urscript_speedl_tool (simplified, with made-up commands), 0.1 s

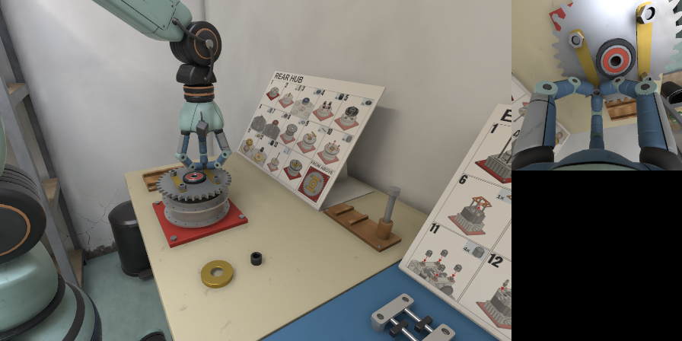R -112 252 553, 0 100 0, -95 0 31, 11, tips 0 -14 133, 12 6 133, -11 6 134. Base. Camera 345, 0 42 91, 100 -1 0

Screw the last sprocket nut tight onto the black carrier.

speedl(in_tool([0.000, 0.004, -0.003, 0.00, -0.01, 2.06]), a=5)
rq_move(255)
set_thumb([0.000, 0.063, -0.052])
set_index([-0.079, -0.046, -0.077])
set_middle([0.073, -0.052, -0.077])
set_base([0.000, 0.000, 0.00])
